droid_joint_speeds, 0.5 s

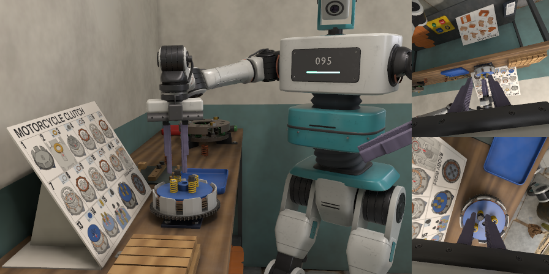R joints 79 22 -63 65 -109 106 172, 581 -175 937, 0 0 -100, -72 69 0, 24. L joints 4 47 16 121 101 -82 -41, 415 216 997, 33 -80 -50, 92 38 0, 40. Torso joints 342. Base. Camera 1229 463 1196, -75 -63 -20, -64 77 -2

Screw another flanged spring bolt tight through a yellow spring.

[0.14, 0.27, -0.18, 0.28, 0.27, 0.00, -0.70, 0.79, -0.01, 0.00, 0.00, 0.00, 0.00, 0.00, -0.01, 0.69, 0.003, 0.000, 0.000, 0.000]
